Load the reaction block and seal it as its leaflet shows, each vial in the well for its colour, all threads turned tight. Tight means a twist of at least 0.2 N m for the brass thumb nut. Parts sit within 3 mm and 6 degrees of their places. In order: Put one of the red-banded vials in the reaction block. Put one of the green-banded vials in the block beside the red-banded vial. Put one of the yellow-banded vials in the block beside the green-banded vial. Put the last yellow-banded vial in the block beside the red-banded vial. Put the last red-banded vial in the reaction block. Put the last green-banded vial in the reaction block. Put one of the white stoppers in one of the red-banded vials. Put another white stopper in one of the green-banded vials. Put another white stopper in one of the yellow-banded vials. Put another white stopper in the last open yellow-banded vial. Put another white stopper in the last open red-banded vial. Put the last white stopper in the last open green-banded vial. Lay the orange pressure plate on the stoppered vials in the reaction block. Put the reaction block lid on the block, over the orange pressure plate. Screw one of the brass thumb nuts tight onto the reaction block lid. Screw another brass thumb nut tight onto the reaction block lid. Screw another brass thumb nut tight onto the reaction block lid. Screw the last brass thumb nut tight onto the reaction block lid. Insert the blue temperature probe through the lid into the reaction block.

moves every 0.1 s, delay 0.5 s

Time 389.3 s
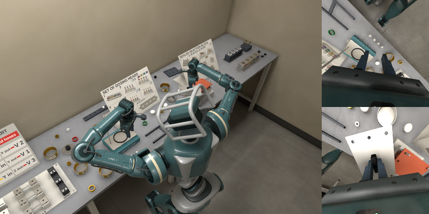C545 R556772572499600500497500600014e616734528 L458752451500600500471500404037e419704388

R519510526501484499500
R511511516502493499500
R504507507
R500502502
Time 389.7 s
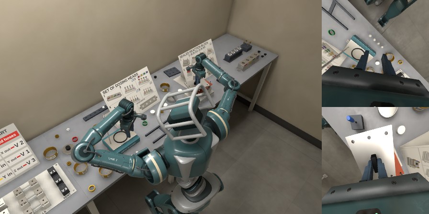C545 R571773590499600499452500588014e613733530 L458752451500600500471500404037e419704388

hold
hold
hold
R499500500
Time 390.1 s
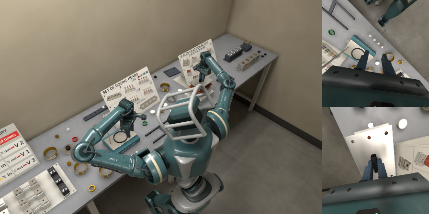C545 R580777601499600499432500573014e607734532 L458752451500600500471500404037e419705388

R498502500
R498504499
R499505499
R500504500
R500504500
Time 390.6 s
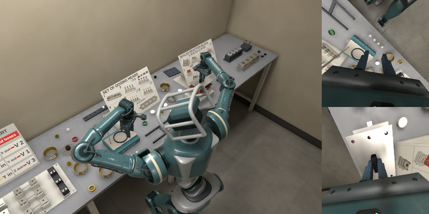C545 R580778602499600500432499573014e607734532 L458752451500600500471500404037e419705388

R500504500
R500504500
R500504499
R500504499
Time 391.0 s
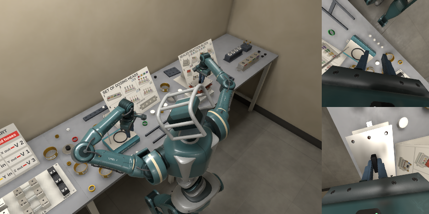C545 R579780602499600500432500573014e607735532 L458752451500600500471500404037e419705388

R500504500
R500504500
R500504500
R500502500
